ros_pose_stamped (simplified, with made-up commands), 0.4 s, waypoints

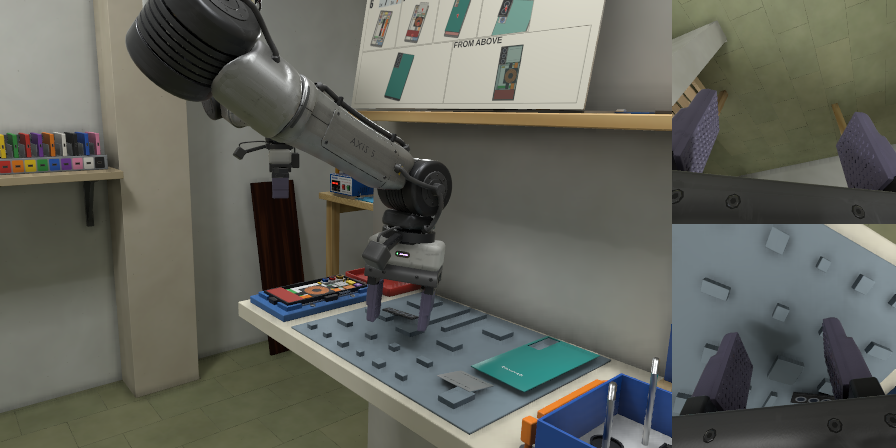R 287 -451 45, -10 -6 -99, -91 42 6, 57. L 140 235 114, 0 0 -100, 0 100 0, 94. Base. Camera 121 -1128 314, 11 97 -21, 99 -11 1
right_pose: {position: {x: 0.2870, y: -0.4511, z: 0.0455}, orientation: {x: 0.540, y: -0.840, z: -0.002, w: 0.057}}
right_gripper: {position: 0.0572}
left_pose: {position: {x: 0.1399, y: 0.2348, z: 0.1144}, orientation: {x: 0.000, y: 1.000, z: 0.000, w: 0.000}}
left_gripper: {position: 0.0940}
base: {forward: 0.0000, left: 0.0000, turn_left: 0.000}

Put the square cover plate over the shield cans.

right_pose: {position: {x: 0.3301, y: -0.5350, z: 0.0455}, orientation: {x: 0.344, y: -0.936, z: 0.014, w: 0.078}}
left_pose: {position: {x: 0.1400, y: 0.2351, z: 0.1140}, orientation: {x: 0.000, y: 1.000, z: 0.000, w: 0.000}}
base: {forward: 0.0001, left: 0.0001, turn_left: 0.000}
